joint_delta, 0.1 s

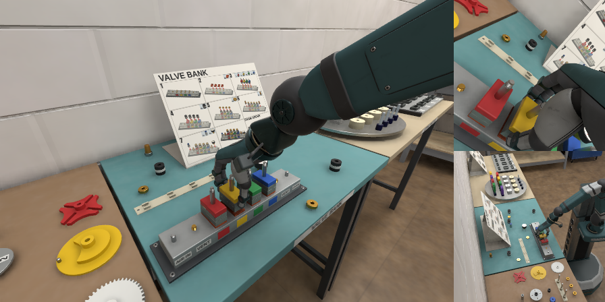R joints 82 3 120 19 5, 142 -480 74, 5 0 -100, 6 -100 1, 47, tips 15 14 124, 21 75 125, 4 76 125. Torso joints 472. Base. Camera 333 -191 360, -47 -74 -47, -84 54 -2

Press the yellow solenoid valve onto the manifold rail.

R500505503493500484t502538490i499477494m500487497 B500500500
